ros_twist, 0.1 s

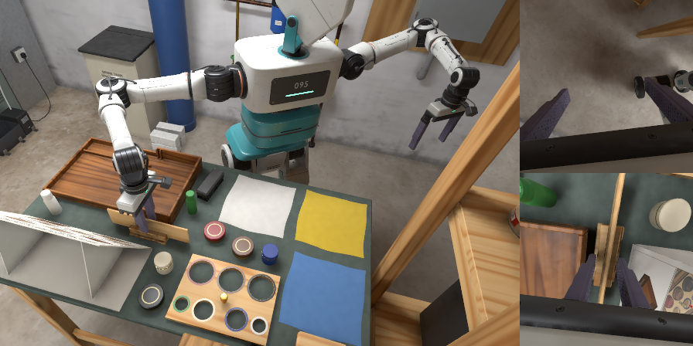R 303 -540 60, 1 0 -100, 81 -59 0, 36. L 341 452 152, 0 0 -100, 0 -100 0, 128. Base. Camera 930 -493 898, -62 30 -73, 37 93 7

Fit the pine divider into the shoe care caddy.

right_twist: {linear: {x: -0.004, y: 0.001, z: -0.004}, angular: {x: 0.00, y: 0.00, z: 0.00}}
right_gripper: {position: 0.036}
left_twist: {linear: {x: 0.000, y: 0.000, z: 0.000}, angular: {x: 0.00, y: 0.00, z: 0.00}}
left_gripper: {position: 0.128}
cmd_vel: {linear: {x: 0.000, y: 0.000}, angular: {z: 0.00}}
